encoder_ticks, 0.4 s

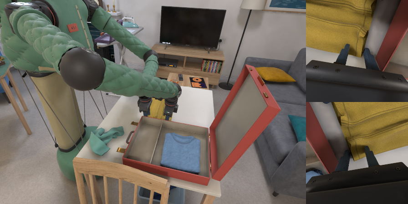R joints 86 37 -117 98 89 -58 -118, 741 -146 17, -7 9 -99, 2 100 9, 41. L joints 54 13 -82 100 50 -99 82, 619 -150 17, 8 9 -99, -1 -100 -9, 40. Torso joints 751. Base. Camera 816 -924 668, -17 81 -57, 97 23 3
3032,2464,712,3162,3059,1383,702,41,2661,2193,1113,3188,2611,919,2984,40,751,0,0,2048

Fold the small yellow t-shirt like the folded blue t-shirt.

3028,2463,712,3157,3057,1385,700,41,2658,2193,1116,3181,2615,926,2978,40,751,0,0,2048
